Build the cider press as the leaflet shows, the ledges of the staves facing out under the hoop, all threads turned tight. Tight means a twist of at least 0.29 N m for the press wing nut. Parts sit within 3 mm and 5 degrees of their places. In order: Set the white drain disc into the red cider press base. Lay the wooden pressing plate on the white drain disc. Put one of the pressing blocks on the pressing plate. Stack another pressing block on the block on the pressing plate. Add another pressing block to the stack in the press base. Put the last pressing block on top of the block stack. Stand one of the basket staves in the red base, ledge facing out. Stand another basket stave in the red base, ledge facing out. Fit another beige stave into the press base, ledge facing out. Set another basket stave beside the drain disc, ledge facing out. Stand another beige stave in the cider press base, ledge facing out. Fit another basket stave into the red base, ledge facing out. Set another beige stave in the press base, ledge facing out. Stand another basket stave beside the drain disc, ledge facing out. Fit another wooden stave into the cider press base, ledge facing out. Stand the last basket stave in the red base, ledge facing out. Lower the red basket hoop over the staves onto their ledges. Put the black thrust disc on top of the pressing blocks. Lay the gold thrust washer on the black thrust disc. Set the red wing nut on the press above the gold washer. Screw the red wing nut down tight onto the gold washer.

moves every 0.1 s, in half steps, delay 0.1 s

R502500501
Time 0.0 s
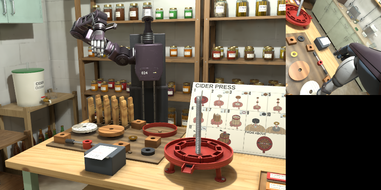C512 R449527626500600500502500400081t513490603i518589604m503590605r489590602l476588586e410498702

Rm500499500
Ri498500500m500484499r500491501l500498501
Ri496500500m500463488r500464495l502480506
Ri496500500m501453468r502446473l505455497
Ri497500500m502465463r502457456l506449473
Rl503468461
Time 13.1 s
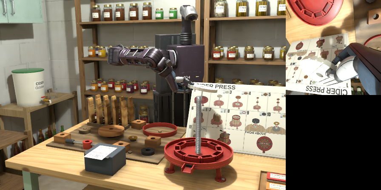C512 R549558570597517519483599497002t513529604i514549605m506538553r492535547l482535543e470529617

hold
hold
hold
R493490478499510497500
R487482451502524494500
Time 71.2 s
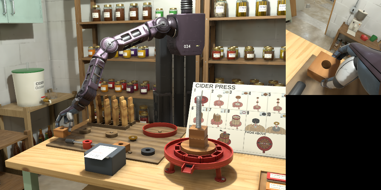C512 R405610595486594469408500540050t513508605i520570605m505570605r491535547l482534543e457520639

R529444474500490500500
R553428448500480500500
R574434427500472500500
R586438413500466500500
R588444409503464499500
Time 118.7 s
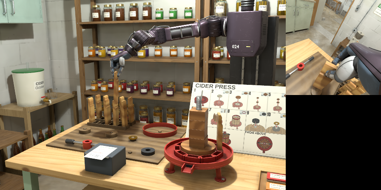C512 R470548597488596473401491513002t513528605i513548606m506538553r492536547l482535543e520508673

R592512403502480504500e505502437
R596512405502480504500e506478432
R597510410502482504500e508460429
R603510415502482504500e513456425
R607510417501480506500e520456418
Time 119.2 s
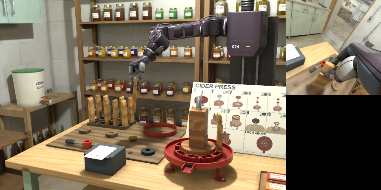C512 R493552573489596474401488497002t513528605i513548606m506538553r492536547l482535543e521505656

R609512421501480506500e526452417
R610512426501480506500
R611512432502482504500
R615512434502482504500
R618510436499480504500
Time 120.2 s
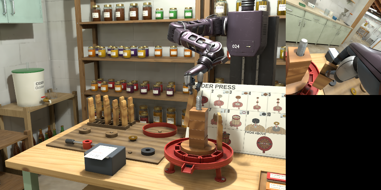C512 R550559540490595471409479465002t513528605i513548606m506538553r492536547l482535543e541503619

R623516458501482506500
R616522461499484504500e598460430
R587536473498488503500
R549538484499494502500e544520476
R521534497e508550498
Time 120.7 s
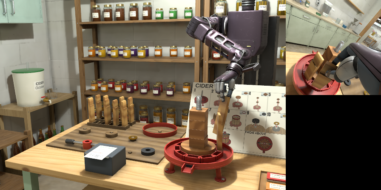C512 R576565531489595470415476453002t513528605i513548606m506538553r492536547l482535543e561498603

R504516501500498500500e498536503
R502504501
hold
hold
hold
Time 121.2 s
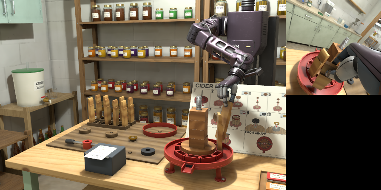C512 R577568531490595470416476452002t513528605i513548606m506538553r492536547l482535543e562505603

hold
Ri502489496
R501498503
R499500504
hold
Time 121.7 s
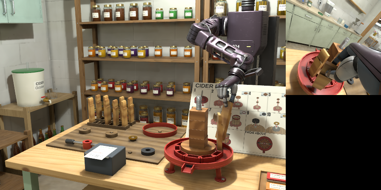C512 R577568531490595470416476452002t513528605i514548606m506538553r492536547l482535543e562506603

hold
R502498501
hold
hold
R488500492501502503500e499512502
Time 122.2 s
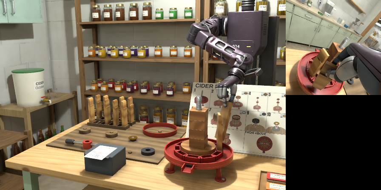C512 R577569531490595470416476452002t513528605i514548606m506538553r492536547l482535543e562506604

R477504485501504506500e499524504
R472508484501504506500e503528502
R479510489e504522501
R490506493501502503500e504514501
R498502499
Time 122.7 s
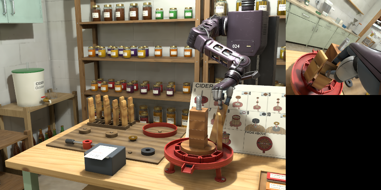C512 R571571528487595471415474454002t513528605i514548606m506538553r492536547l482535543e562510604

R502498501
Rt502513496
hold
R502502501500498500500
R504508501
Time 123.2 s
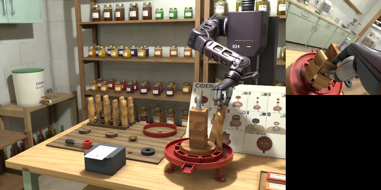C512 R571571528486595472415474454002t513528605i514548606m506538553r492536547l482535543e562511604

R507510500
R513506499
R513502499e503514502
R507504500e502520504
R494506501499500497500
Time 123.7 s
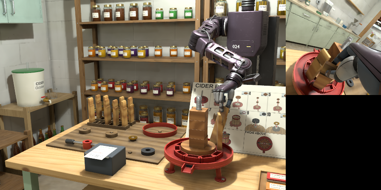C512 R573573527486595472415474453002t513528605i514548606m506538553r492536547l482535543e563513604

R484504502501498491500
R478502500500498486500e475490510
R478500500501498484500
R486500500502500487500
hold
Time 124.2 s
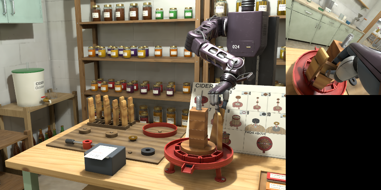C512 R569574527496596472414482452002t513528605i514548606m506538553r492536547l482535543e559513606

hold
hold
R502498501
R500500500
R490502501501498491500
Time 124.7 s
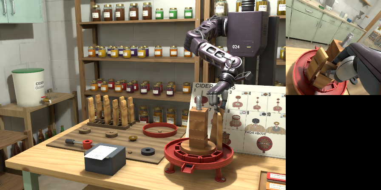C512 R568574527497596473413484452002t513528605i514548606m506538553r492536547l482535543e558513607

R481508500501498484500
R474510500501500479500
R476510501500500481500
R486504500499500487500
Rt501510497i501491497
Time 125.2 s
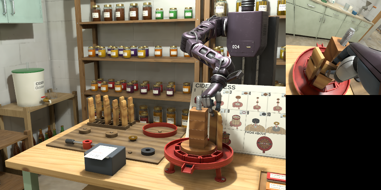C512 R563576527510596473412496452002t513528605i514548606m506538553r492536547l482535543e554515609

R502498501t500503499i500497499
Rt500499500i500501500
Rt500497500i500503500
Rt500495500i500505500
Rt500493500i499508499m500498503r500499504l500499503
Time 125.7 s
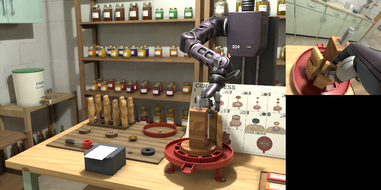C512 R563576527512596473412497452006t513526605i513550606m506538553r492536547l482535543e553515610

Rt500497500i499506500m500499503r500499503
Ri500503500m500499506r500498506l501498505
R502496501r500500503l500500503
R502474501r500500503l500500503
R502448501t500499500i500501500m500500502r500500502
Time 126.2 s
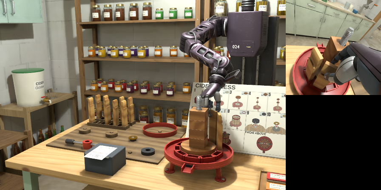C512 R563576527512596473412497452012t513522605i513557606m506536559r492535553l482533548e553515610

R496424509m500500502r500499502
R485420523503504499500r500499502l501499501e465448520
R456442553501510498500m500500502l501499501e444456542
R430476581501516498500e431458558
R416502600501518498500e424478577
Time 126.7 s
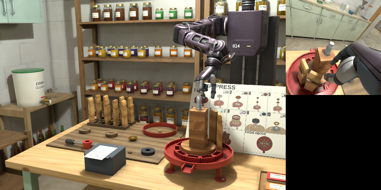C512 R557560533511596473410497456013t513521605i513558606m506536561r492534555l482533550e546505614

R412508605500520500500e429490583
R417512606500520500500
R417516606500520500500
R418514604501520498500
R418516604503520499500e460500594
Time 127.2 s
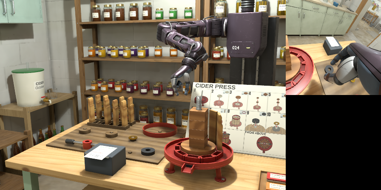C512 R537562556507595470405497470013t513521605i513558606m506536562r492534556l482533550e528503636

R417516606502520501500e466498600
R417514606500522500500e472494601
R418516604500522500500
R418514604500520500500
R418514604502520501500
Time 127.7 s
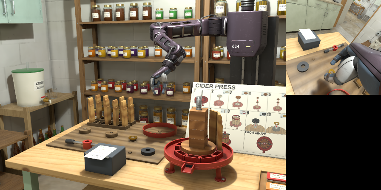C512 R513566585501595470401498489013t513521605i513558606m506536562r492534556l482533550e520503660

R418514604500520500500
R417514601500520500500e504494586
R417514601500520500500e508492579
R416512603500522500500e511494574
R418512604500522500500
